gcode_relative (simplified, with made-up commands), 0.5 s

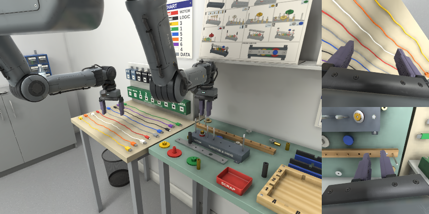R 505 -369 888, -1 0 -100, 38 93 0, 24. L 481 108 876, 0 0 -100, 0 100 0, 94. Base. Camera -409 -407 1261, 90 25 -35, 25 -97 -5

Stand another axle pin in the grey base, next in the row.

T1 G91 G1 X13.2 Y4.8 Z-7.1
